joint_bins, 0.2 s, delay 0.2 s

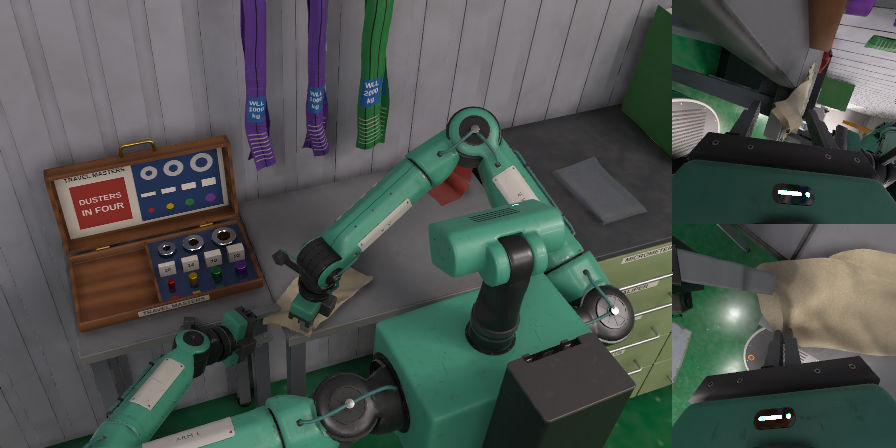R joints 119 -9 -108 104 -74 60 67, 386 185 19, 11 9 -99, 64 -77 1, 4. L joints 115 90 -138 129 155 -27 1, 431 250 0, 32 -88 -34, 13 -32 94, 68. Torso joints 460. Base. Camera -528 554 1282, 65 -30 -70, -40 -92 3

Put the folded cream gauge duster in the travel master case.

128 128 128 128 128 128 128 0 128 128 128 128 128 128 129 158 128 128 128 128
